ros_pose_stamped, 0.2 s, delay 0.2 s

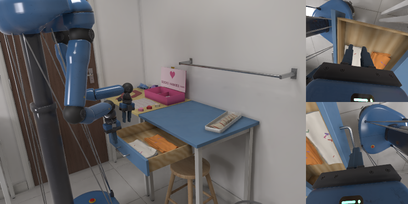R 217 -108 794, 7 0 -100, -100 0 -7, 0. L 385 72 833, -14 0 -99, 99 1 -14, 26. Base. Camera -260 -1412 1431, 48 83 -29, 85 -52 -7
right_pose: {position: {x: 0.2174, y: -0.1080, z: 0.7942}, orientation: {x: -0.707, y: 0.706, z: -0.024, w: 0.026}}
right_gripper: {position: 0.0000}
left_pose: {position: {x: 0.3846, y: 0.0717, z: 0.8326}, orientation: {x: -0.702, y: -0.708, z: 0.051, w: 0.050}}
left_gripper: {position: 0.0262}
base: {forward: 0.0000, left: 0.0000, turn_left: 0.000}

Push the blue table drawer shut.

right_pose: {position: {x: 0.2128, y: -0.1103, z: 0.7307}, orientation: {x: -0.707, y: 0.706, z: -0.031, w: 0.031}}
left_pose: {position: {x: 0.3847, y: 0.0720, z: 0.8324}, orientation: {x: -0.702, y: -0.708, z: 0.051, w: 0.049}}
base: {forward: 0.0000, left: 0.0001, turn_left: 0.000}
